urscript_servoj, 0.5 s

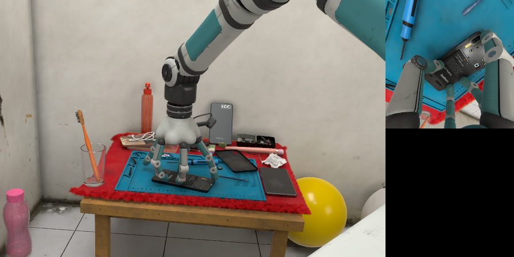R joints 10 54 75 -1 50 -128, 697 -113 29, 0 -1 -100, -47 88 -1, 47, tips 0 -32 146, 89 -29 145, 17 26 146, -17 26 146, -95 -31 143. Torso joints 157. Camera -4 525 460, 68 -66 -31, -68 -73 6
servoj([0.1736, 0.9449, 1.3176, -0.0101, 0.8728, -2.2318])
rq_move(180)
set_thumb([0.000, -0.032, 0.146])
set_index([0.089, -0.029, 0.145])
set_middle([0.017, 0.026, 0.146])
set_ring([-0.017, 0.026, 0.146])
set_little([-0.095, -0.031, 0.143])
set_torso([0.157])

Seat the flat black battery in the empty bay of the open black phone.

servoj([0.1735, 0.9453, 1.3186, -0.0116, 0.8716, -2.2309])
rq_move(165)
set_thumb([0.000, -0.037, 0.147])
set_index([0.110, -0.036, 0.132])
set_middle([0.022, 0.030, 0.146])
set_ring([-0.022, 0.030, 0.147])
set_little([-0.113, -0.037, 0.129])
